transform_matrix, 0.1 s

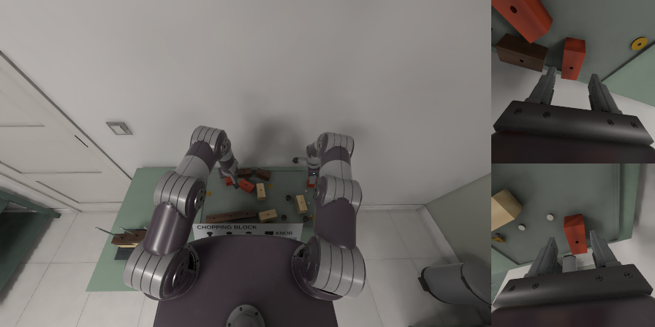R 526 -369 97, -5 -22 -97, 99 -17 -1, 56. L 535 97 106, 35 12 -93, -29 96 2, 56. Base. Head 0 54. Camera 18 -2 940, 58 0 -81, 0 -100 0
right matrix: 0.160 0.986 -0.046 0.526 0.961 -0.166 -0.221 -0.369 -0.226 -0.009 -0.974 0.097; gripper: 0.056
left matrix: -0.890 -0.293 0.350 0.535 -0.266 0.956 0.125 0.097 -0.371 0.018 -0.929 0.106; gripper: 0.056
base: 0.000 0.000 0.000
head: -0.001 0.948

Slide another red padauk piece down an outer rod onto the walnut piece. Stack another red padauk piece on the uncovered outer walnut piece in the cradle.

right matrix: 0.165 0.986 -0.039 0.527 0.961 -0.169 -0.219 -0.369 -0.223 -0.002 -0.975 0.096
left matrix: -0.888 -0.291 0.356 0.535 -0.266 0.957 0.118 0.095 -0.375 0.010 -0.927 0.091
head: 0.001 0.949
